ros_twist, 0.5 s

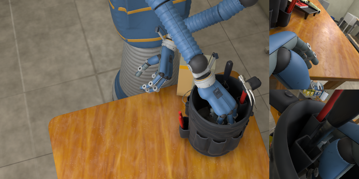R 874 59 209, 2 1 -100, 91 42 2, 43, tips 26 40 198, 42 109 200, 11 109 199, -18 65 106. L 493 -196 78, -1 -81 -58, -99 -6 9, 60, tips 26 -32 198, 42 -118 200, 11 -118 199, -18 -65 106. Camera 1625 -503 1782, -53 12 -84, 28 96 -4

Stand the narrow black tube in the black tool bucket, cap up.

right_twist: {linear: {x: -0.005, y: -0.031, z: 0.168}, angular: {x: 0.20, y: -0.41, z: -0.05}}
right_gripper: {position: 0.043}
right_thumb: {thumb_x: 0.000, thumb_y: 0.000, thumb_z: 0.000}
right_index: {index_x: 0.000, index_y: 0.000, index_z: 0.000}
right_middle: {middle_x: 0.000, middle_y: 0.000, middle_z: 0.000}
right_ring: {ring_x: 0.000, ring_y: 0.000, ring_z: 0.000}
left_twist: {linear: {x: 0.000, y: 0.000, z: 0.000}, angular: {x: 0.00, y: 0.00, z: 0.00}}
left_gripper: {position: 0.060}
left_thumb: {thumb_x: 0.000, thumb_y: 0.000, thumb_z: 0.000}
left_index: {index_x: 0.000, index_y: 0.000, index_z: 0.000}
left_middle: {middle_x: 0.000, middle_y: 0.000, middle_z: 0.000}
left_ring: {ring_x: 0.000, ring_y: 0.000, ring_z: 0.000}
